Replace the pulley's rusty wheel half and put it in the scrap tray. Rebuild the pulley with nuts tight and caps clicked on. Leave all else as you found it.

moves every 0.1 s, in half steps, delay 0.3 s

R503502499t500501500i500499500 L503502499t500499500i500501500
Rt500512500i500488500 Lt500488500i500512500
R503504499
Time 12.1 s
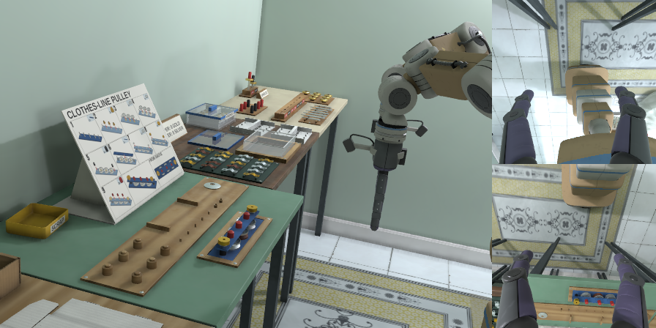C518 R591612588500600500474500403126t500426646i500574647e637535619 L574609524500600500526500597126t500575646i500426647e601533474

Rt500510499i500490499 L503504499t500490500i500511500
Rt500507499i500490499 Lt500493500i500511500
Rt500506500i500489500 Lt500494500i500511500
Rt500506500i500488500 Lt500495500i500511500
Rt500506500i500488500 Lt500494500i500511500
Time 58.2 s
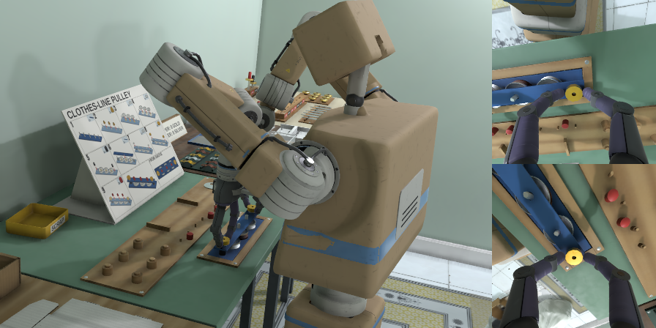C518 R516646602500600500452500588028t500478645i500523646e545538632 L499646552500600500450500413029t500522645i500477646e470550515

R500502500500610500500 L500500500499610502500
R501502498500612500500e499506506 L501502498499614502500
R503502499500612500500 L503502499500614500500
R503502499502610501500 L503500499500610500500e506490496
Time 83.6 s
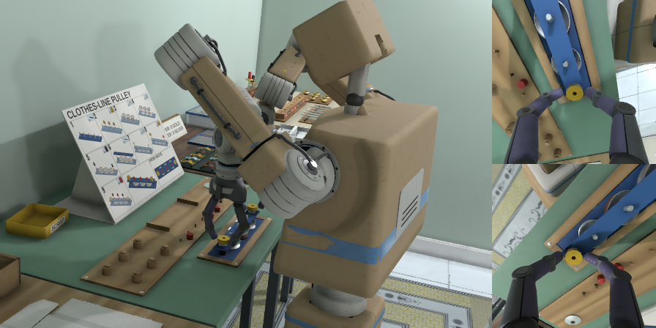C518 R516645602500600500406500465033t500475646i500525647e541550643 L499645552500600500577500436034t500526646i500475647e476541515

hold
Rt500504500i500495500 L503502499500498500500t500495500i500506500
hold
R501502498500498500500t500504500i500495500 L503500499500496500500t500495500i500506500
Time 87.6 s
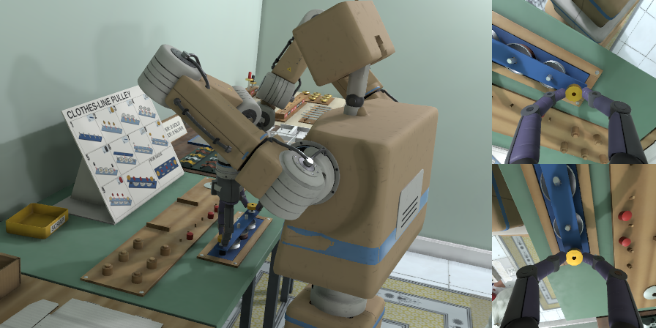C518 R516644602500600500415500553021t500481645i500518646e546536630 L499644552500600500521500402020t500519646i500482646e469551515

hold
R501500498500546500500e500498500 L501500498500534500500
R501500498500592500500 L501498498500566500500
R503498499500612500500 L503498499500580500500
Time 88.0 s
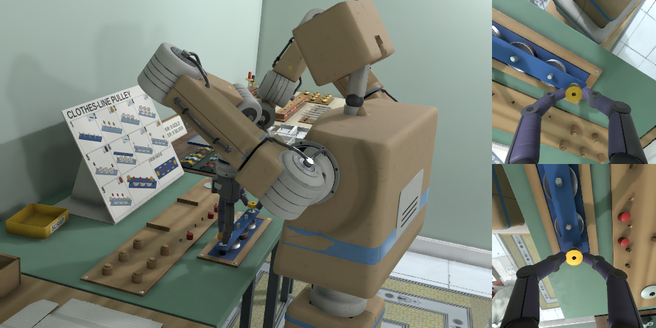C518 R516643602500600500415500553021t500481645i500518646e547535631 L499643552500600500521500402020t500519646i500482646e469550514

R502498501500610500500 L502498501499580502500
R502498501500610500500e501504509 L502498501499580502500
R503498499500612500500 L503498499500580500500
R501498498502612501500 L503498499500582500500e505488493
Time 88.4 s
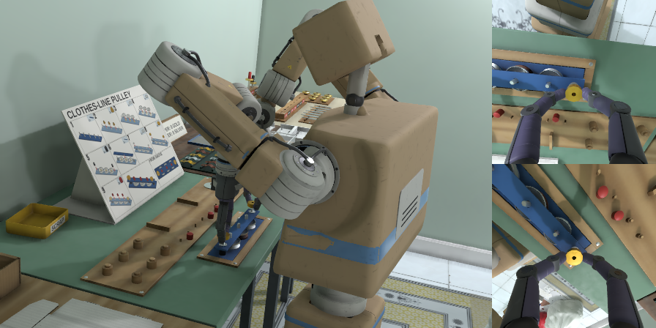C518 R516643602500600500464500593021t500481645i500518646e546536632 L499643552500600500475500403020t500519646i500482646e469549514

R501498498502610501500 L501498498500580500500
R503496499500610500500e501504509 L501498498500580500500
R503496499500610500500 L503496499500580500500
R502498501500610500500 L503498499500580500500
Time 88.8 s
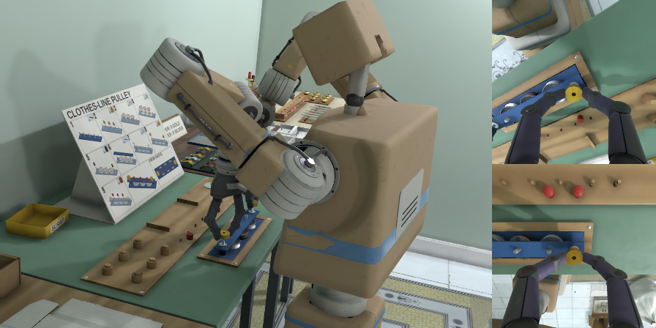C518 R516642602500600500545500589021t500481645i500518646e546538634 L499642552500600500424500435020t500519646i500482646e470547514

R501498498500614500500e501506509 L503498499500582500500e508490497
R501498498500610500500 L501498498500578500500
R502498501500602500500 L500498496499574502500
R504500515500564500500 L491500485500546500500
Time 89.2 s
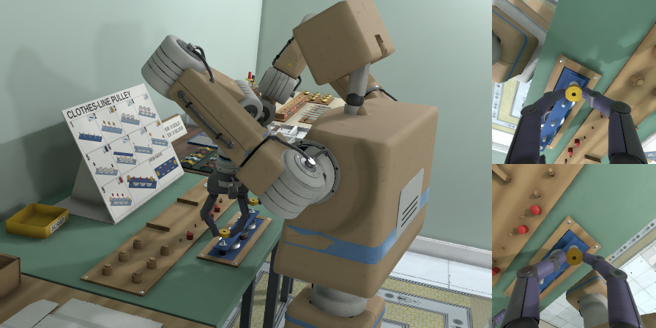C518 R516641602500600500596500527021t500481645i500518646e546539637 L499641552500600500401500489020t500519646i500482646e471546513

R506502533500524500500 L480502470500516500500
R508506553e526498531 L464502446
R510512569 L449502426
R509526556 L444504417e473502401
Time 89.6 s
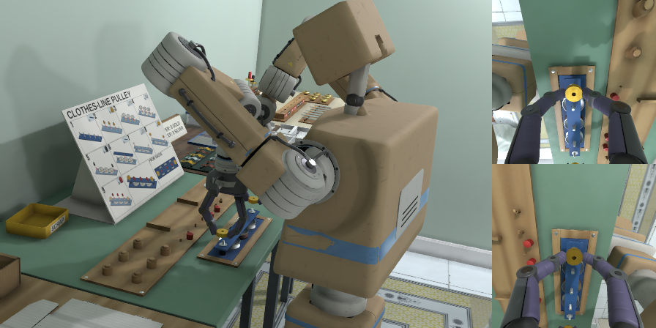C518 R516641605500600500595500469021t500481645i500518646e546541639 L497641550500600500405500531020t500519646i500482646e471545511

R505542535 L444508417e481506403
R503550514 L456520435
R503550503 L471538455
R502534501502500501500 L486550477
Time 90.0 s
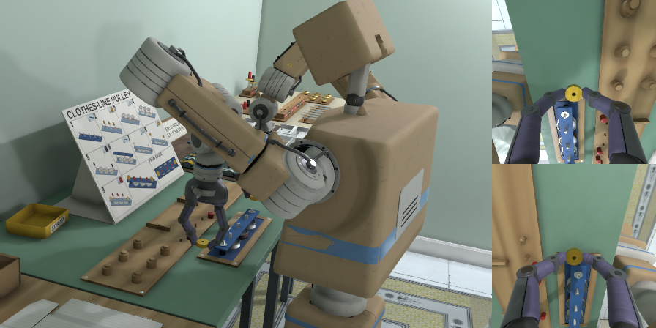C518 R517645617500600499595500468021t500481645i500518646e551542647 L486641535500600500405500531020t500519646i500482646e465545494

R503518499 L497554492
R503508499 L503538499
R503504499 L502522501
L502510501
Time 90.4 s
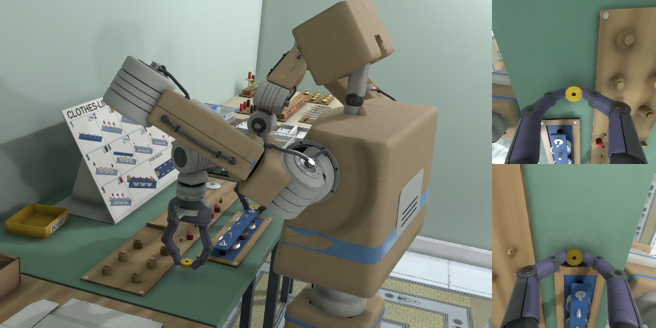C518 R517653618500600500595500468021t500481645i500518646e547549649 L481650526501600500405501531020t500519646i500482646e461552484

hold
hold
Rt500507497i500489496 Lt500493497i500511496
Rt500501500i500499500 Lt500499500i500501500
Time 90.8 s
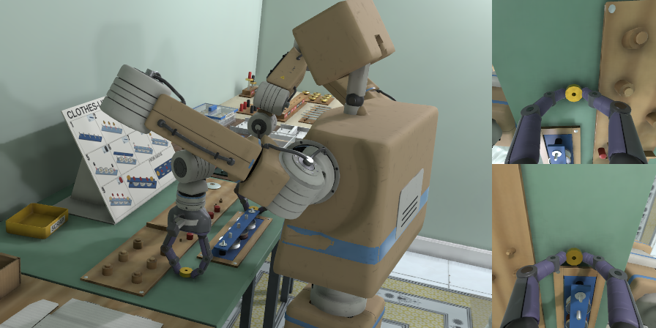C518 R518653618500600500595500468021t500481645i500518646e547549649 L481654526500600500405500531020t500519646i500482646e459556487

Rt500498500i500502500 Lt500502500i500498500
R501500498t500496500i500504500 L503502499t500504500i500496500
R501494498t500490500i500511500 L503494499t500511500i500489500
R502484494t500489500i500512500 L505484504t500513500i500487500
R502480481t500493500i500508500 L514480517t500508500i500491500
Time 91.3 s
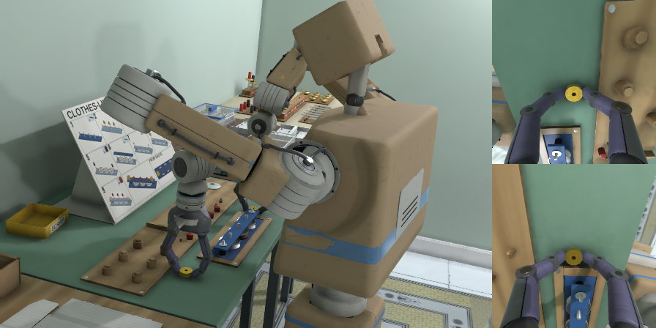C518 R517653618500600500595500468025t500479646i500520646e547549649 L481654527500600500405500531024t500520646i500480646e459555487

R500482465t500498500 L524482530t500502500i500497500
R498492449 L534490543
R497500442 L541498552e519486567
R497502451 L544502556e522488570
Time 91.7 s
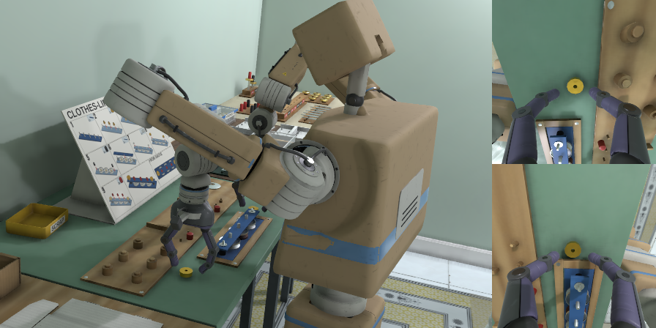C518 R517650615500600500595500468046t500468646i500531646e547547648 L482650529500600500405500531047t500532646i500469646e460553488

R500502465 L544502556
R502502481 L542502555
L541502552
L533502540
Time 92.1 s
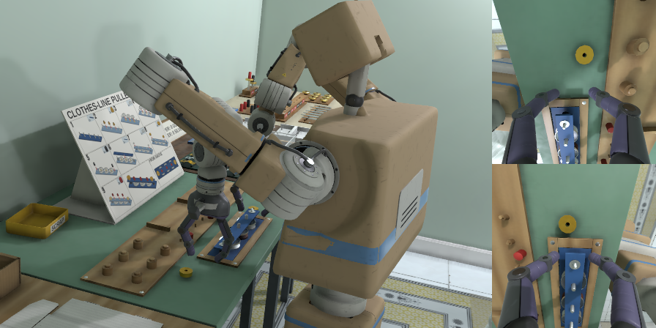C518 R516649605500600501595500469046t500469646i500531646e543546640 L490649540500600499405500531046t500532646i500469646e464550502

L523502527
L513502514
hold
hold
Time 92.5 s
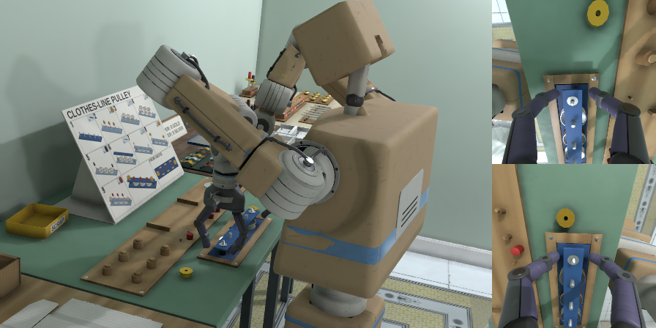C518 R516649603500600500595500468046t500469646i500531646e542546639 L498649550500600499405500531046t500532646i500469646e469551514

hold
R500502500t500504500i500495500 L501502498500502500500t500496500i500504500
hold
Rt500504500 Lt500496500i500504500
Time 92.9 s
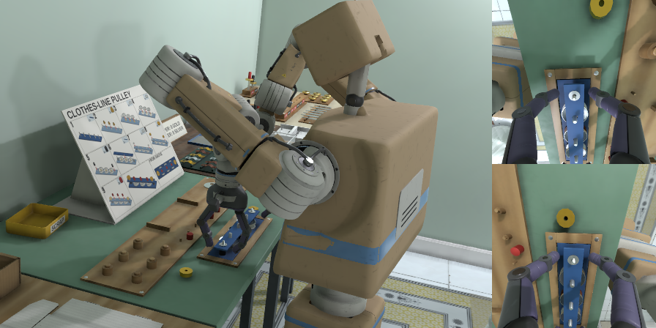C518 R516649603500600500595500468046t500469646i500531646e542546639 L499649551500600500405500531046t500532646i500469646e470551516

R501502498t500504500i500495500 Lt500496500i500504500
Rt500504500 Lt500496500i500504500
Rt500504500i500495500 Lt500496500i500504500
Rt500504500i500496500 Lt500496500i500504500
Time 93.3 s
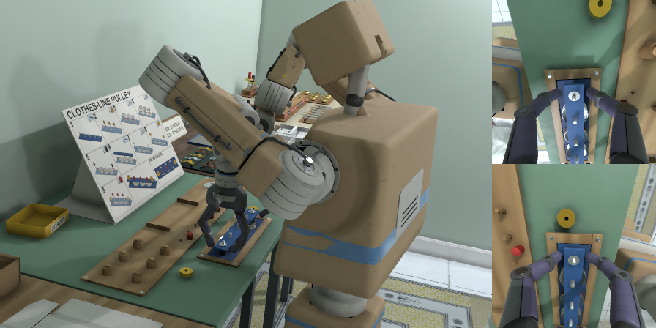C518 R516649603500600500595500468037t500473646i500527646e542546639 L499649551500600500405500532038t500527646i500473646e469551516

Rt500504500i500500501 Lt500496500i500504500
Rt500502500i500496499 Lt500499500i500501500
Rt500505498i500490497 Lt500497499i500506499
Rt500506498i500487496 Lt500493498i500511497
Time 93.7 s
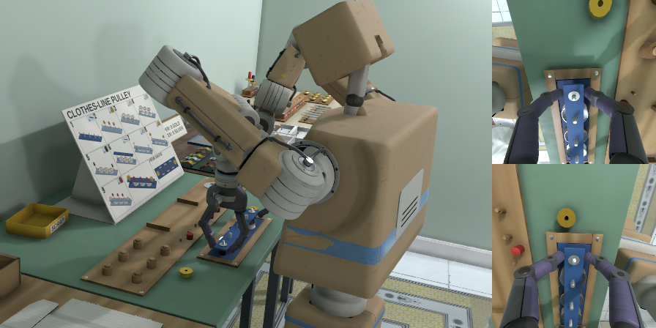C518 R516649603500600500595500468029t500477646i500523647e541546639 L499649551500600500405500532030t500523646i500477646e469551516

hold
Rt500508498i500488496 L501500498t500492497i500512496
R502500501
R502496501 L501498498502500501500t500492498
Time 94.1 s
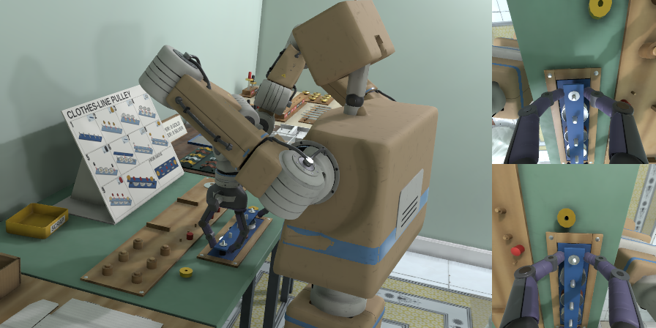C518 R516649603500600500595500468027t500478646i500522646e541546639 L499649551500600500405500532028t500522646i500478646e469551516

R501494498 L503494499
R501492498 L503492499
R503490499 L503490499
R503486499 L501486498
R503484499 L501484498
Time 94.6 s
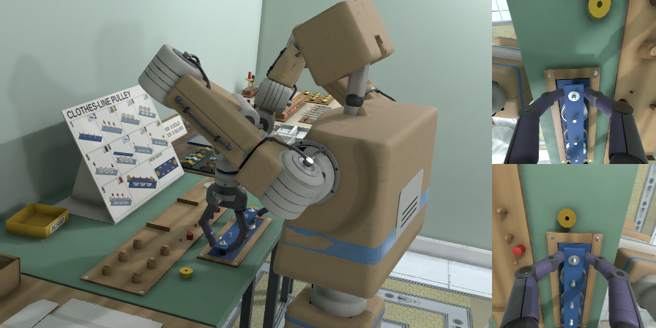C518 R516648603500600500595500468027t500478646i500522646e542546639 L499648551500600500405500532027t500522646i500478646e469550516

R501482498e512482497 L501482498
R503480499 L503480499
R503482499 L503482499
hold
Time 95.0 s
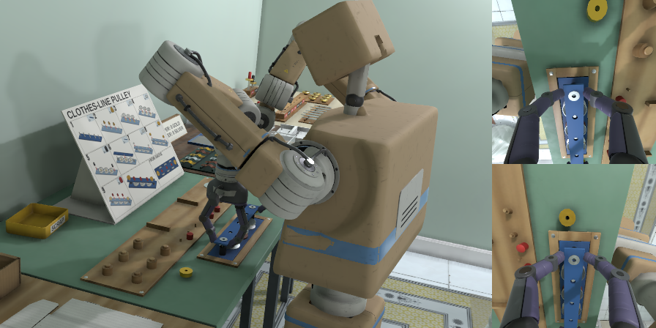C518 R516645603500600500595500468027t500478646i500522646e543544639 L499645551500600501405500532027t500522646i500478646e470548514

R500498500
hold
hold
hold
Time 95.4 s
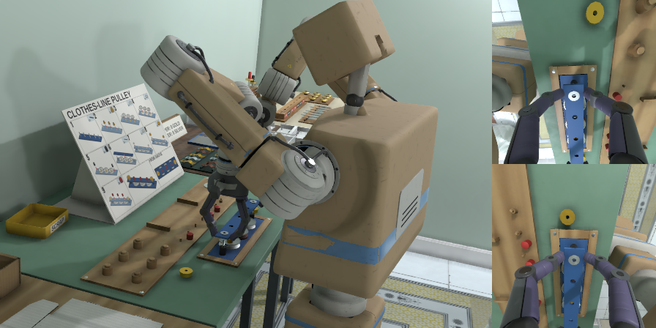C518 R516642603500600500595500469027t500478646i500522646e545541639 L499642551500600501405500532027t500522646i500478646e471546512

R491502505 L490502504
R476502511 L476502511
R454504522 L454502522e494504493
R437504530 L437504530e493506495
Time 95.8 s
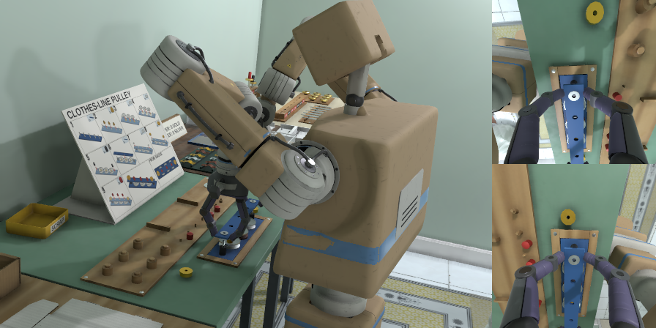C518 R516642603500600500595500469027t500478646i500522646e545541639 L499642551500600500405500532027t500522646i500478646e471546513

R429504535 L429504535e494508499
R425504538 L423504537e496510505
R425506538 L423504537e500510511
R423504537 L423504537
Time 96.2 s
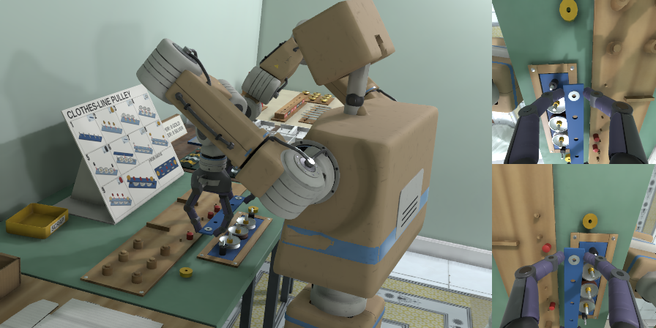C518 R504642609501600500595500468027t500478646i500522646e543544638 L487643557500600500405500532027t500522646i500478646e469548512

R423504537 L423504537
R427506534e462544473 L427506534
R437512530e462554477 L437512530
R456522522 L456520522
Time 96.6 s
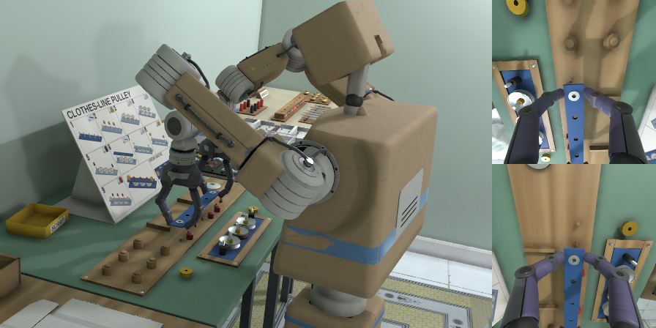C518 R488643617501600500595499469027t500478646i500522646e537549634 L470643565501600500405501532027t500522646i500478646e469550514

R475530513 L475528513
R490532504 L491532505
R500522500e492524503 L500524500
R503512499 L503514499
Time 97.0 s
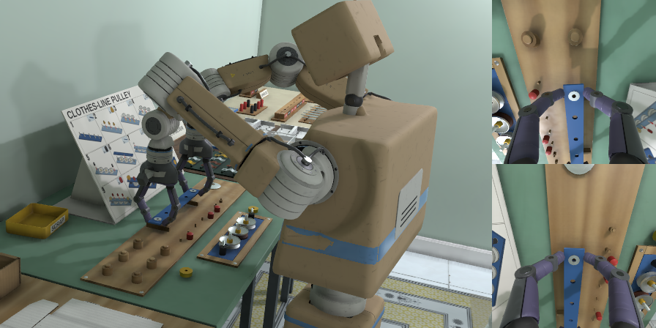C518 R475647623501600500595499469027t500478646i500522646e530558629 L458647571501600500405501532027t500522646i500478646e469555519

R504506500
hold
hold
R503502499
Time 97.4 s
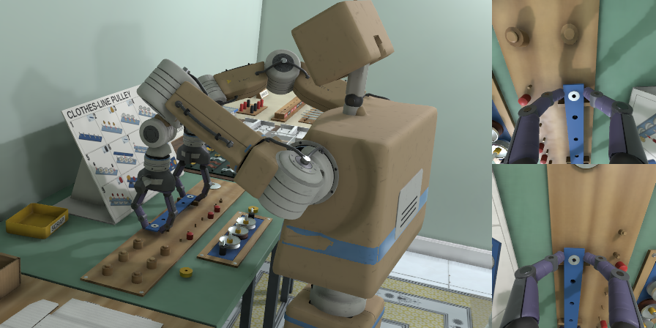C518 R474651623500600500595500469027t500478646i500522646e528563629 L457651571500600500405500532027t500522646i500478646e468558521

Rt500506498i500492498 Lt500494498i500509498
Rt500502499i500497499 Lt500498499i500503499
Rt500499500i500501500 L503502499t500501500i500499500
Rt500497500i500503500 Lt500503500i500497500
Rt500495500i500505500 Lt500505500i500495500
Rt500492500i500508500 Lt500517500i500484500
R503500499t500494500i500506500 L501500498t500514500i500487500
R504488502t500497500 L503488499t500509500
R508476508i500501500 L505474498
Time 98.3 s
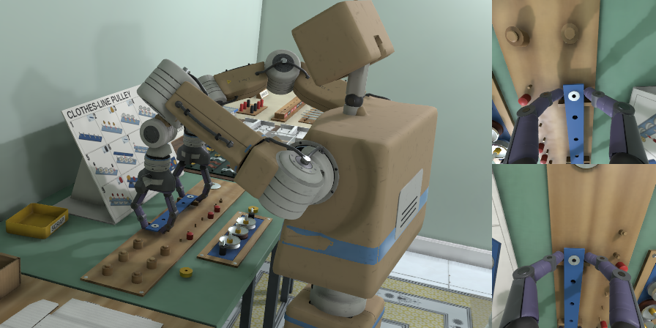C518 R474651623500600500595500468034t500474646i500525647e528563629 L457651571500600501405500532034t500525646i500475647e468558521

R520472530 L522466500
R533476555 L544464504
R543484577 L575476508
R548490586e538492564 L600492510
